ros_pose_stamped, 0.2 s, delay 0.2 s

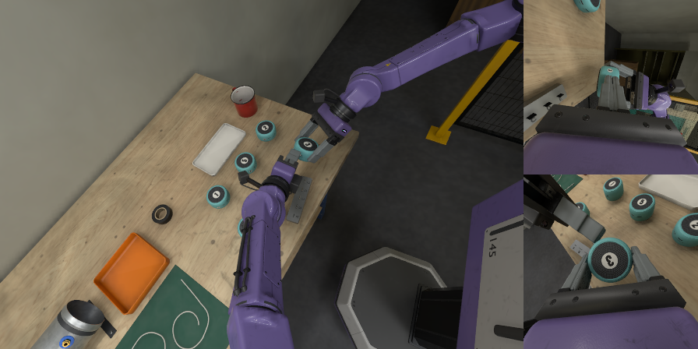R 502 -226 102, 49 63 -60, 73 -68 -13, 70. L 522 -182 125, 4 -93 -37, -19 -37 91, 0. Camera 369 124 691, 33 -35 -88, -90 -40 -18
right_pose: {position: {x: 0.5024, y: -0.2259, z: 0.1019}, orientation: {x: -0.831, y: -0.331, z: -0.384, w: 0.228}}
right_gripper: {position: 0.0696}
left_pose: {position: {x: 0.5220, y: -0.1823, z: 0.1249}, orientation: {x: 0.826, y: -0.068, z: 0.072, w: 0.555}}
left_gripper: {position: 0.0001}

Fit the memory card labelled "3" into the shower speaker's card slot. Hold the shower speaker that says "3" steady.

right_pose: {position: {x: 0.5027, y: -0.2252, z: 0.1027}, orientation: {x: -0.831, y: -0.331, z: -0.385, w: 0.229}}
right_gripper: {position: 0.0593}
left_pose: {position: {x: 0.5193, y: -0.1860, z: 0.1226}, orientation: {x: 0.826, y: -0.068, z: 0.071, w: 0.555}}
left_gripper: {position: 0.0002}
